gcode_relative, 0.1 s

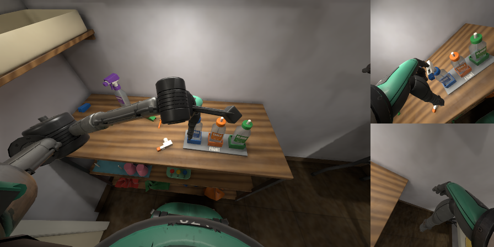R 486 -498 352, 0 0 -100, 99 -17 0, 96, tips 15 -12 123, 21 106 124, 4 106 125, -13 107 122, -28 104 102. L 389 12 221, 6 -2 -100, -98 16 -7, 71, tips 15 8 124, 13 -112 121, 6 -44 75, -10 -40 66, -21 -39 60. Base. Camera 122 9 547, 62 8 -78, 11 -99 -1

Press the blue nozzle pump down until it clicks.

T2 G91 G1 X0.0 Y0.0 Z0.0 A0.0 B0.0 C0.0 S55.9
T2 M100 (index) 1.1 2.6 0.3
